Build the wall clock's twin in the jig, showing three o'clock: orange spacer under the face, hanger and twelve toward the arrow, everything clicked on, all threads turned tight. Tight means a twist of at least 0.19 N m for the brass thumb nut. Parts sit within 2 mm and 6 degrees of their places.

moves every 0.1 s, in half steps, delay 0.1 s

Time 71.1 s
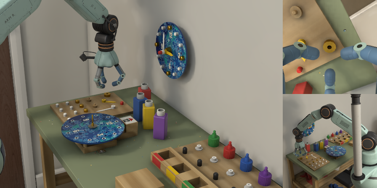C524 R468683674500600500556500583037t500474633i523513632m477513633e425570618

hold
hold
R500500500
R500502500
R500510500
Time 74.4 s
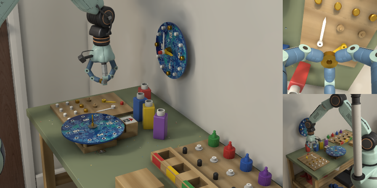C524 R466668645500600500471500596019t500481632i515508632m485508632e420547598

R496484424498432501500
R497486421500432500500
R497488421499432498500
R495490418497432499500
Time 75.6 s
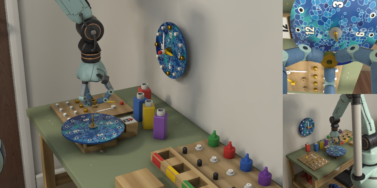C524 R462664590500600501400500495019t500481632i515508632m485508632e412533573

R501526493
R500518500
hold
hold
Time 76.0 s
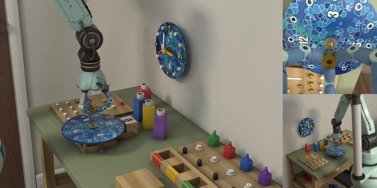C524 R462669587500600501400500495019t500481632i515508632m485508632e415535573

hold
R497506499
R496512498
R498516497
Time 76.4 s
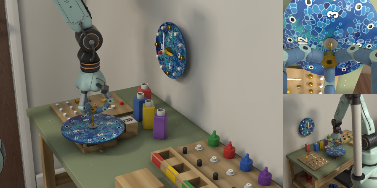C524 R461670587500600500400500495019t500481632i515508632m485508632e416535573

R499518498
R500520500
R500520500
R500520500
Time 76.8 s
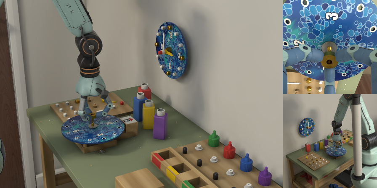C524 R461674587500600500400500495019t500481632i515508632m485508632e418537574

R500520500
R501514502
R501508502
R501504502
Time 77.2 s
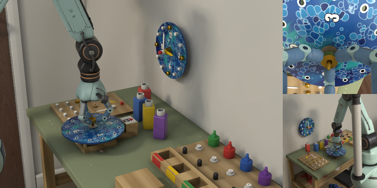C524 R461678587500600500400500495019t500481632i515508632m485508632e421539575

R498504501
R497504499
R498502497
R501502497
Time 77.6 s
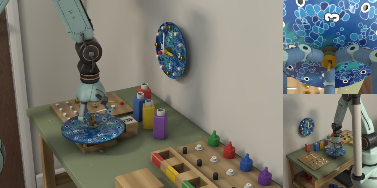C524 R461679587500600500400500495019t500481632i515508632m485508632e422539575

R502502499
R503506501
R500510500500508500500
R500508500500546500500m510496494
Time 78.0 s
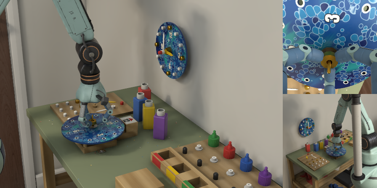C524 R461680587500600500400500495019t500481632i515508632m485508632e423540575

R500502500500586500500
R500500500500606500500
R500500500500610500500
R500500500500610500500
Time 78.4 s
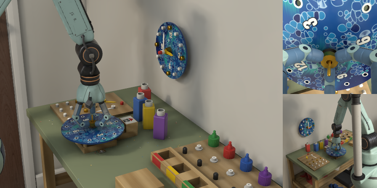C524 R461681587500600500417500556020t500481632i515508632m485508632e423540576

R500500500501610502500
R499500498501612502500
R499500498500612500500
R499500498500612500500
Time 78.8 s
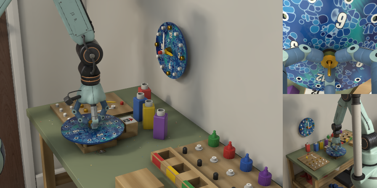C524 R461681587500600500485500599020t500481632i515508632m485509632e424540576

R499500498500610500500
R500500500500610500500
R498500501502612499500
R497500499502612499500
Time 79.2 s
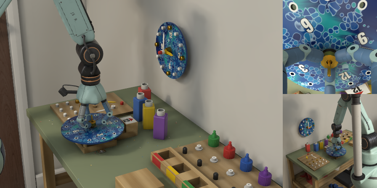C524 R461681587500600500563500578020t500481632i515508632m485509632e424540576

R499500498500612500500
R500500500501610502500
R498500501501610502500
R497500499500610500500
